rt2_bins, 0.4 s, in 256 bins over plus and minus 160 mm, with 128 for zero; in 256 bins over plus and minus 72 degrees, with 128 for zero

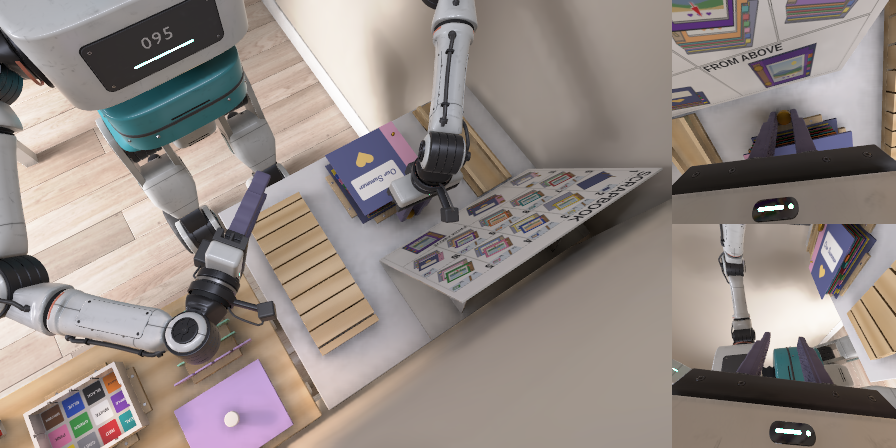R 371 17 213, -62 76 -18, -1 -24 -97, 50. L 508 281 21, 0 0 -100, -17 -99 0, 25. Base. Camera 664 -62 859, -25 22 -94, 57 82 4

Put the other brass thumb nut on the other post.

0 128 128 128 128 128 128 155 120 132 172 128 129 142 232 128 128 128
